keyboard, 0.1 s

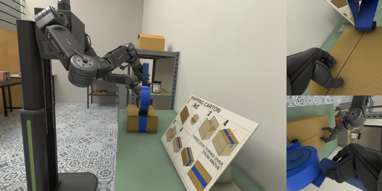R 19 93 883, 71 69 -11, -12 26 96, 16, tips 14 21 105, 16 50 105, 0 48 103, -11 46 100, -24 38 88. L 5 288 1047, -2 100 -8, -94 0 33, 40, tips 13 -16 104, 17 -69 105, 4 -68 104, -10 -71 102, -23 -73 92. Base. Camera 1165, 1 20 98, 100 -6 0

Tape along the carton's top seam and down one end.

R> a1 w7 x15 L> a2 r5 s1 z8
